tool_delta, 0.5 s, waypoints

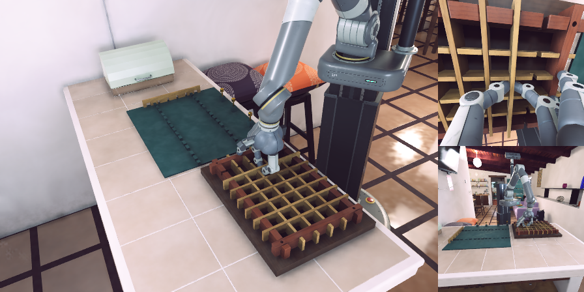R 99 730 897, -6 99 13, -44 -15 88, 1, tips 0 -13 175, 30 101 174, 0 12 178, -30 96 175. Base. Camera 794, -4 58 81, 100 6 0

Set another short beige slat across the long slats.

R499499510493500500499t500517492i500500500m500471485r500498501 B500500500
